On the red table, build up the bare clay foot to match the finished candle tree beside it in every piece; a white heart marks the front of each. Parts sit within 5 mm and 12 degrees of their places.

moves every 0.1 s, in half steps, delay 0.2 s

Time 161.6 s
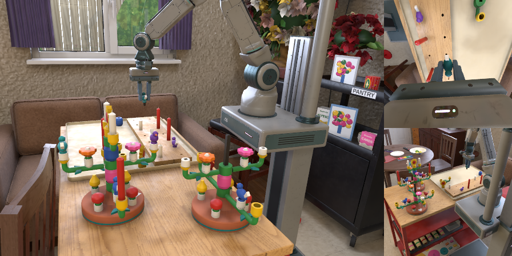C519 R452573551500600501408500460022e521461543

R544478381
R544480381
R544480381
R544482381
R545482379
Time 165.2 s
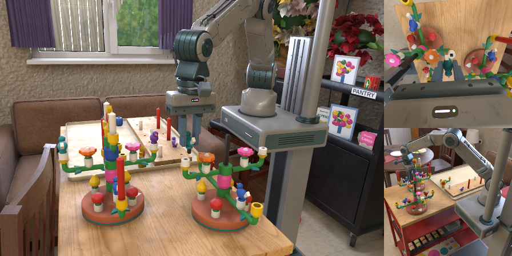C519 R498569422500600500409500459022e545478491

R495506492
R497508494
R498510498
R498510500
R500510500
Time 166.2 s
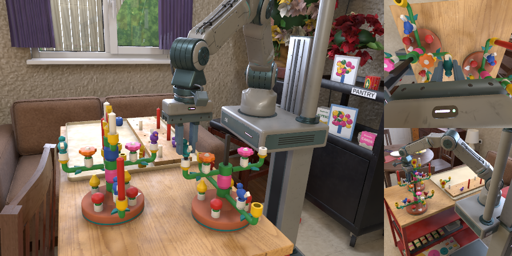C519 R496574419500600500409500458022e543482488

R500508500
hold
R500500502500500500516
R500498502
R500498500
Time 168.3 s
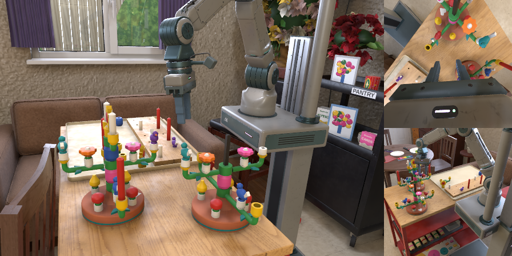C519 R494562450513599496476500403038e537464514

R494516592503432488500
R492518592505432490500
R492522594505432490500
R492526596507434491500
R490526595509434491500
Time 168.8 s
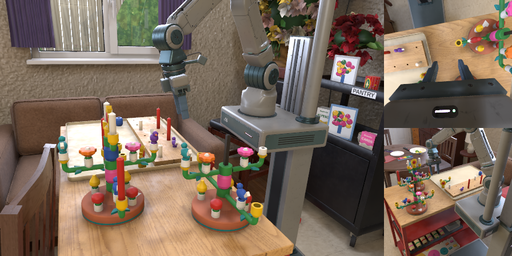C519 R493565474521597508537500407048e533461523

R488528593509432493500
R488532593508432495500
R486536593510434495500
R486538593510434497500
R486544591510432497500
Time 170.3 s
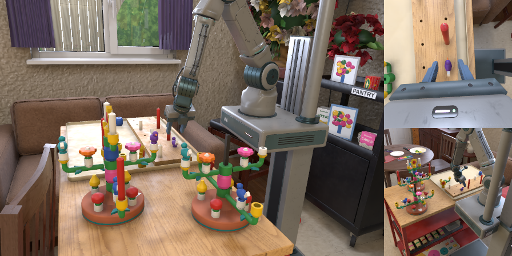C519 R484602537481588543591499541048e522466524

hold
R500514498500504500500
R502530496500506500500
R500542496
R500544496
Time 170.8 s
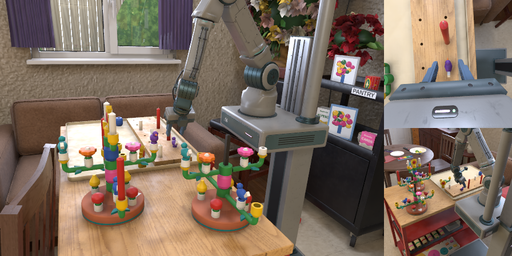C519 R484604537481588543592500540048e521468522

R500536498
R500524500
R500512500
hold
hold
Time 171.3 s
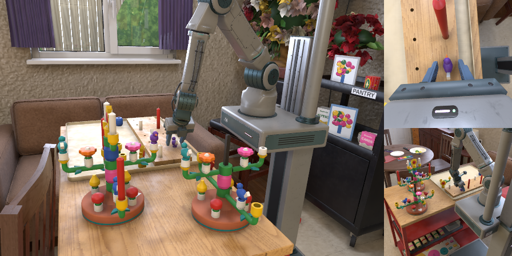C519 R484614537482588544592500538048e516476515

R500500500500500500460
R500500500500500500460
R500500500500500500470
hold
hold
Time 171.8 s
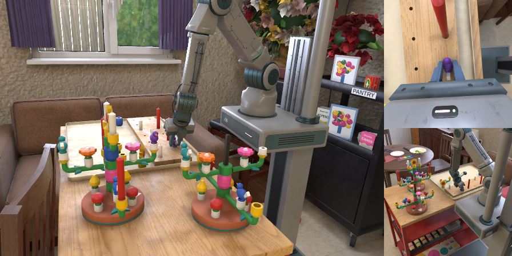C519 R484615537482588544592500538022e516476514

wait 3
R500486500
R500468500
R502448500
R504432498500504500500
R517422485500526500500
R533420471500548500500
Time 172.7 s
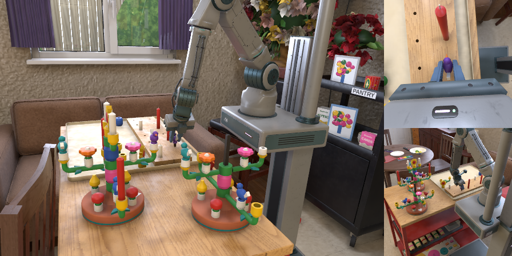C519 R484609536482588543592500538022e519471519

R546428454500562498500
R555438445500568498500
R557446439500572498500
R560452437500572498500
R560456435500572498500
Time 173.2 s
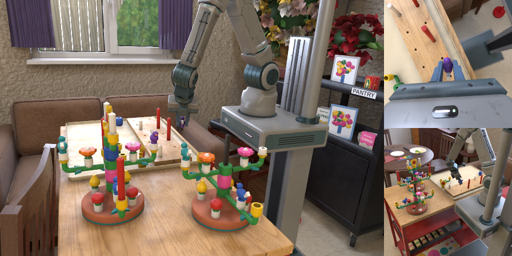C519 R493589528501588547600501497022e529461528

R560458433500572498500
R560462431500572498500
R558464429500574500500
R556466429500574500500
R558468429498572498500
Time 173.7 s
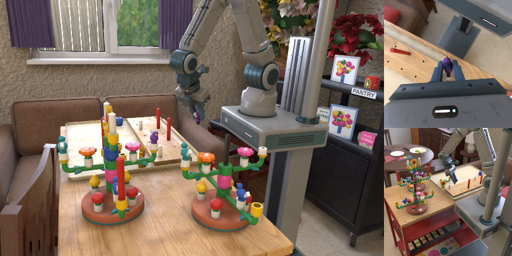C519 R509577510529588537578500437022e534458529

R557470427498572498500
R557472425500572500500
R555474424500572500500
R555476426500572498500
R553478426498574498500
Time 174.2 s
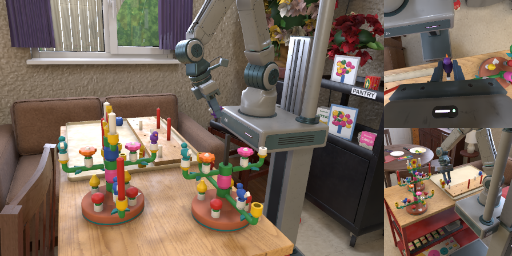C519 R524569491545588511524500403022e541455531

R551480426498574500500
R551484426500572500500
R548488428500572500500
R546492428498572500500
R546498430498572500500
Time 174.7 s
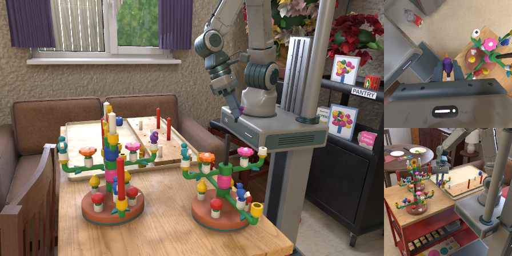C519 R537563471543588481460500408022e551451535

R542508433500572500500
R537520439500566500500
R526528458498544500500
R514532477498522500500
R503522492500510500500
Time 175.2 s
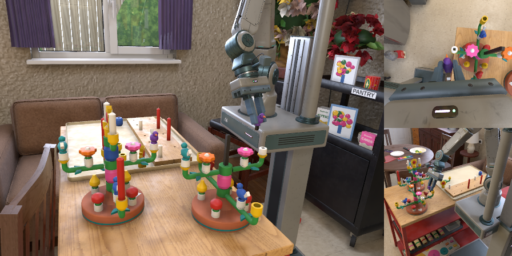C519 R549564453524588459413500450022e559450536

R500510498
hold
hold
hold
R500500498
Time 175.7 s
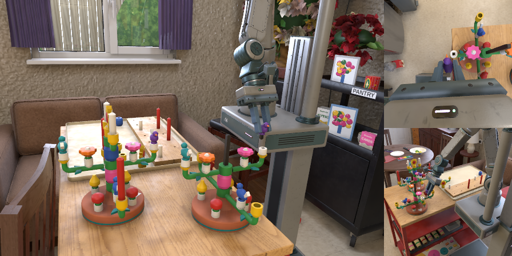C519 R551568450519588457409500459022e558451533

R501500494
R499500492
R499500490
R499500490
R499500490
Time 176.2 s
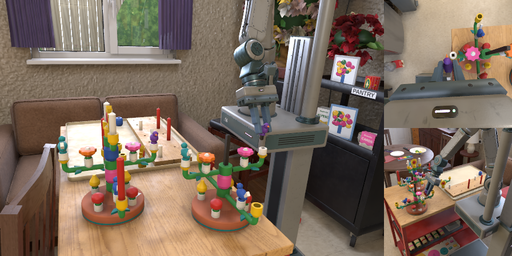C519 R551568449519588457409500459022e558451532

R499502488
R499502488
R499500488
R501500490
R501502490
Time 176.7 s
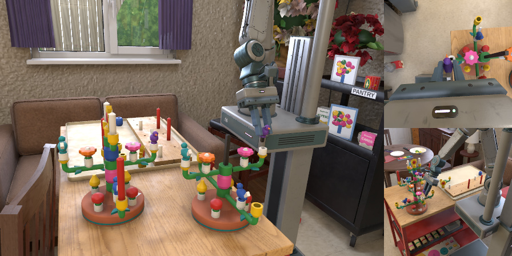C519 R550569446519588457409500459022e557452529

R499502490498502500500
R499502488
R499502490
R499502488
R499504490
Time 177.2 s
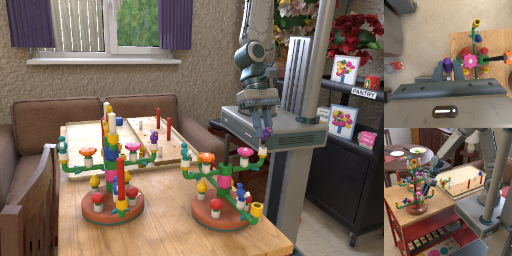C519 R550569443519588456408500460022e556452527

R501506492
R501506494
R500508496
R498510498
R500512500
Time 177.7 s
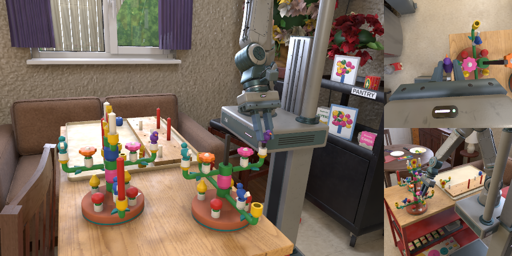C519 R550571440519588456408499460022e555453525

R500512502
R500510502
R500510500
R500510500
R500508500
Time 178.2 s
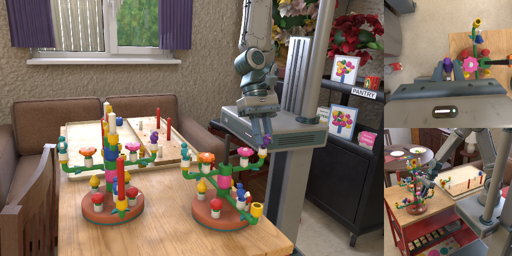C519 R550574440519588456408500460022e553455523

R500504500
R500502500500500500516
hold
hold
hold
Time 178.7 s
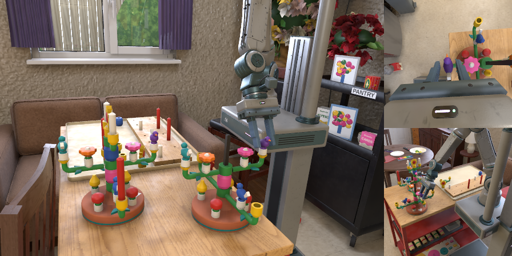C519 R550575440519588456408500460038e552455522

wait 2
R500482502
R495464506
R482444525502498500500
R464436545506492503500
R444444571508488503500
R428460588508488503500
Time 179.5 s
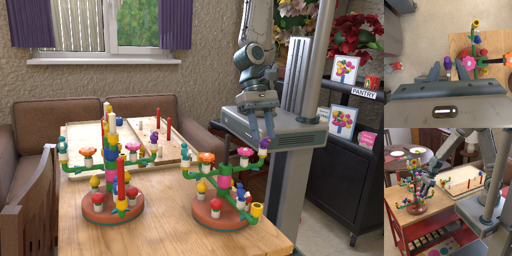C519 R549569442519588457409500459038e556453527

R419478597508486505500
R417490599510486505500
R417498599510486505500
R417502599508486505500
R417508601508486505500
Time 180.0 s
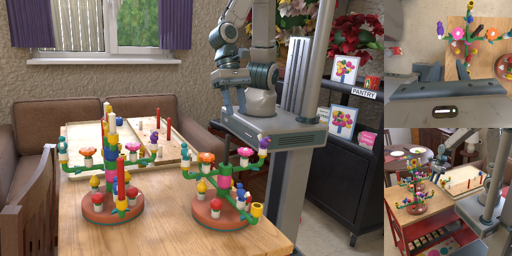C519 R530559465520591465414499449038e559448541

R417512601508486505500
R417516599510486505500
R417518599510488505500
R417520599507488507500
R417520599505486506522
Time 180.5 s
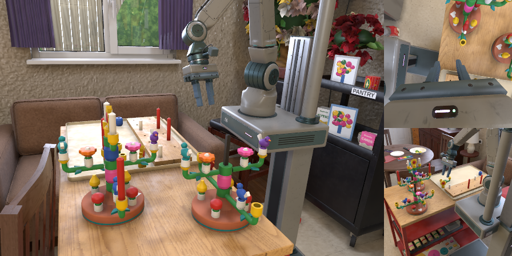C519 R509560491521594473421500439038e554449545

R417522599507486507500
R415524597508488505500
R417526597507488507500
R417526597505488506500
R417528597505488506500
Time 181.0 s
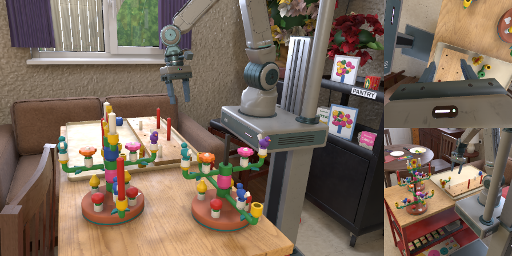C519 R487566518519596481429500430060e542452544

R418530595505488506500
R418530595505488506500
R420530595505488506500
R420532595505488508500
R418534595505488508500
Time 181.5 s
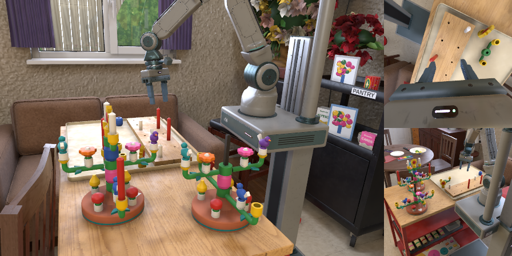C519 R465573544515598487437500422060e525459546

R420534595505488508500
R420536593505488508500
R420538593505488508500
R418540591505488508500
R418542591505488508500
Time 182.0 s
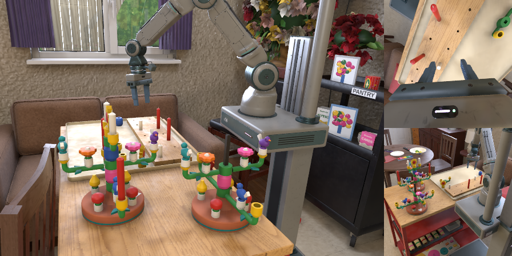C519 R444583569510599493447500415060e507471553

R420544591503488508500
R422548592503490508500
R422554588503490508500
R427558580503488508500
R438560569503490508500
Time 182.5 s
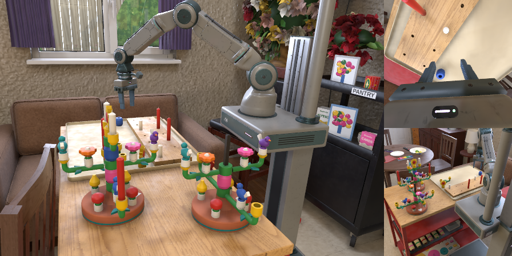C519 R424594594505600498456500410060e491489566

R458552547503494506500
R478538522
R490518505
R496506500
hold
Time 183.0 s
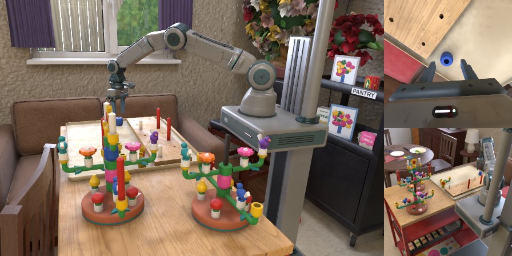C519 R411608610501600500463500407060e483510577

hold
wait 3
R500500498
hold
hold
hold
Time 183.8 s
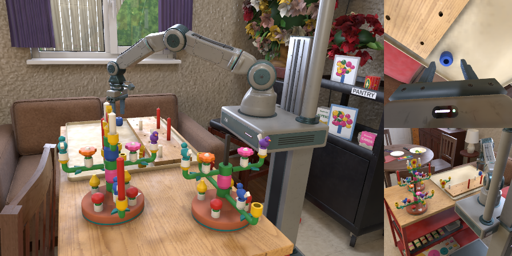C519 R410609610500600500463500407060e482510577

R502512502
R502524504500498500500
R503534506
R502536504
R502530502
R500522500
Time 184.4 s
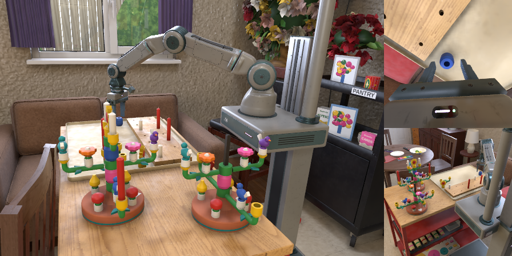C519 R410614610500600500464500407060e482513578

R500510500
hold
hold
R500500500500500500460
R500500500500500500460
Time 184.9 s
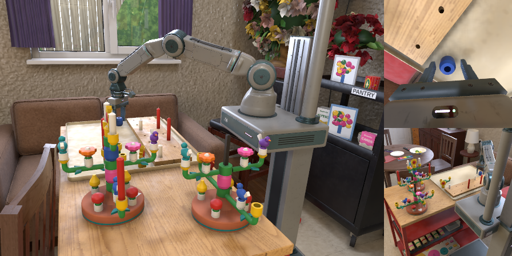C519 R411618610500600500464500407060e481516578

R500500500500500500460
R500500500500500500490
R500500500500500500490
R500500500500500500490
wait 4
R500482500
R502464496
R516444479
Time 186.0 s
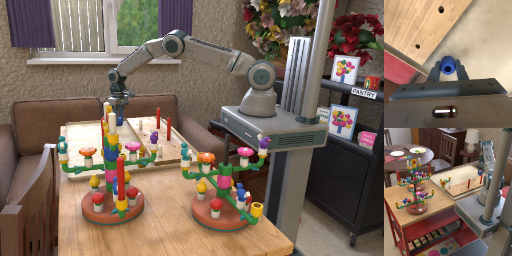C519 R411618610500600500464500407035e481516578

R530436456e522422460
R544430430e531404442
R558434411e542400437
R565440403e550404436
R567444399e553414438
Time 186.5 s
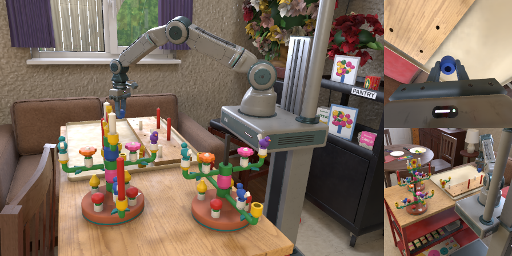C519 R416605602500600500464500407035e486500571

R567448397e557422441
R567452397e561428443
R567454397e563436445
R569456396498498498500e565442447
R569456396
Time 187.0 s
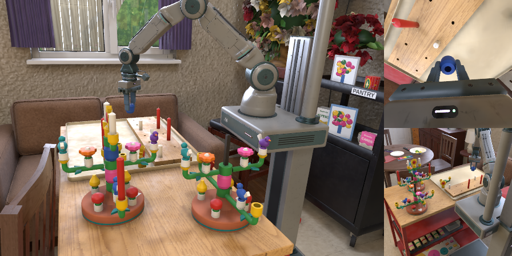C519 R433590576499600500464500407035e501477555

R567458395
R567460395
R567460395
R569462396
R569462396
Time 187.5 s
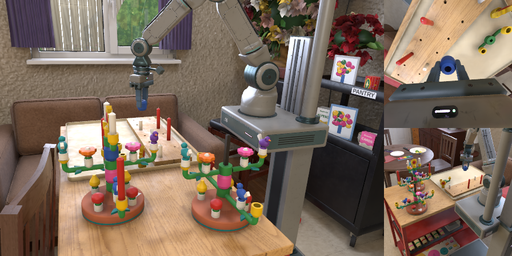C519 R451578548500600500464500407035e519463542

R569464396
R569464396
R569466396
R567468395
R567468395
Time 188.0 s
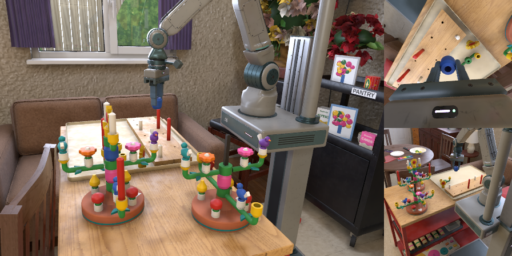C519 R469568520500600500464500407035e537455537

R567468393
R569470394
R569472394
R569474394
R569474394
